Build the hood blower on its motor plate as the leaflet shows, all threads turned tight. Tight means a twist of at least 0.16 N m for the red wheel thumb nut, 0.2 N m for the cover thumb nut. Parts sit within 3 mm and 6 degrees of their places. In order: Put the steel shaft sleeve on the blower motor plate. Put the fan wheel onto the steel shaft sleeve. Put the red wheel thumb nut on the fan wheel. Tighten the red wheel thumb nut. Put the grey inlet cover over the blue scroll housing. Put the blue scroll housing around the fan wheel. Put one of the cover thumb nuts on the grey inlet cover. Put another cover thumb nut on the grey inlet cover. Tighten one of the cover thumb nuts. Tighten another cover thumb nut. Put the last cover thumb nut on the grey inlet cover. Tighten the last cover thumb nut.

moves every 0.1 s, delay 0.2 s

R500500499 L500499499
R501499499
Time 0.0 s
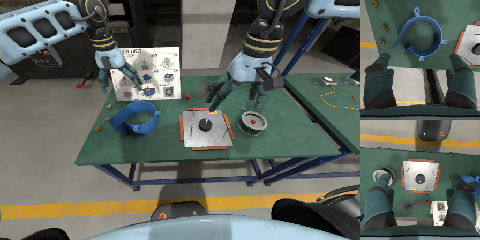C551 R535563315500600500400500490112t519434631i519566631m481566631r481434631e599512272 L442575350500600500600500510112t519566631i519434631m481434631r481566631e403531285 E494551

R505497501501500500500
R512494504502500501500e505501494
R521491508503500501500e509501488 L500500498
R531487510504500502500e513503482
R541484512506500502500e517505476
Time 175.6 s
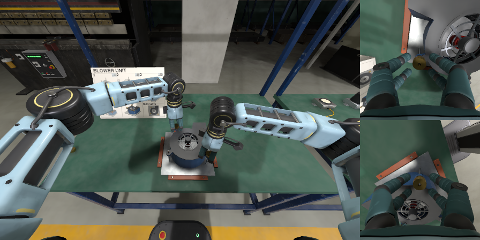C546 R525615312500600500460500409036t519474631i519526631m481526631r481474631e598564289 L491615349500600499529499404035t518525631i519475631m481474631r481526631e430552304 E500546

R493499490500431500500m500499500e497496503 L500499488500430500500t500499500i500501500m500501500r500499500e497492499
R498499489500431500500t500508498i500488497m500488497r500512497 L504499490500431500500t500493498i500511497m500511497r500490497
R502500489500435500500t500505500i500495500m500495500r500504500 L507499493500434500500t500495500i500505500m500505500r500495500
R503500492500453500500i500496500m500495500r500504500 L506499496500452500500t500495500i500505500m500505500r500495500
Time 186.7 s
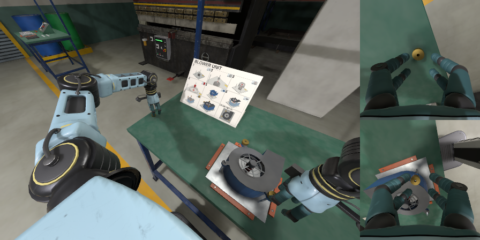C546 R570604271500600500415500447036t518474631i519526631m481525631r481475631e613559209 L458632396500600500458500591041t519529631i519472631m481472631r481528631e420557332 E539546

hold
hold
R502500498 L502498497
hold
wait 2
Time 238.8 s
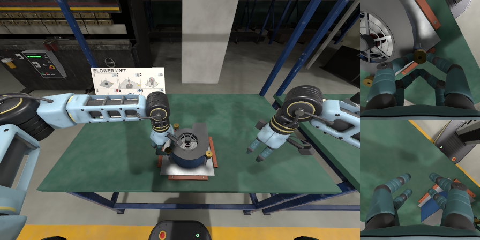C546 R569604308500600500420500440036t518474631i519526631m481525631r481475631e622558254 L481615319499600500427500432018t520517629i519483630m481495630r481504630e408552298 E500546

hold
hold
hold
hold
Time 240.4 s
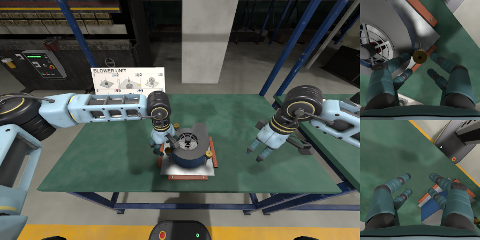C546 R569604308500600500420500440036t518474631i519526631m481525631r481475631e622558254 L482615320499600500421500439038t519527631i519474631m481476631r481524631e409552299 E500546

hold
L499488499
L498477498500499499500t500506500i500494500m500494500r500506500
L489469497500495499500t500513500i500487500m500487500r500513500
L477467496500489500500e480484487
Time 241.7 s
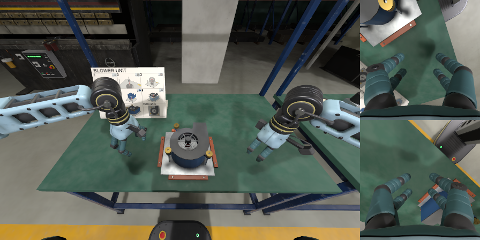C546 R569604308500600500420500440036t518474631i519526631m481525631r481475631e622558254 L449603316501600500452501412060t519538631i519462631m481462631r481538631e385549279 E500546

L470502494
hold
L494500498499498501500
hold
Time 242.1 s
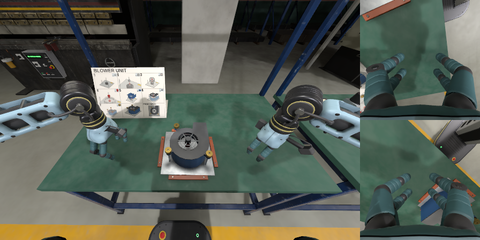C546 R569604309500600500420500440036t518474631i519526631m481525631r481475631e622558255 L435604314501600500468501405060t519538631i519462631m481462631r481538631e376552265 E500546

hold
hold
hold
hold
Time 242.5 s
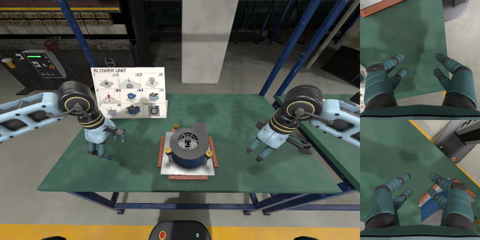C546 R569604309500600500420500440036t518474631i519526631m481525631r481475631e622558254 L434604313500600499469500405060t519538631i519462631m481462631r481538631e375552264 E500546

hold
hold
hold
hold
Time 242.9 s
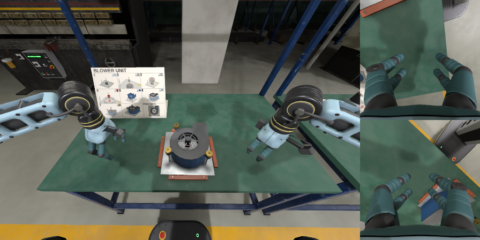C546 R569604309500600500420500440036t518474631i519526631m481525631r481475631e622558254 L434604313500600499469500405060t519538631i519462631m481462631r481538631e375552264 E500546

hold
hold
hold
hold
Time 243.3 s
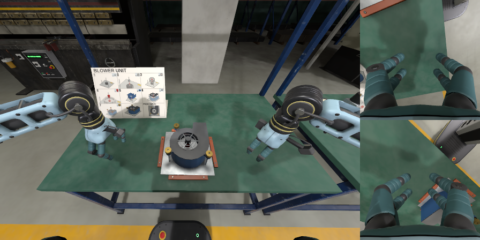C546 R569604309500600500420500440036t518474631i519526631m481525631r481475631e622558254 L434604313500600499469500405060t519538631i519462631m481462631r481538631e375552264 E500546

done
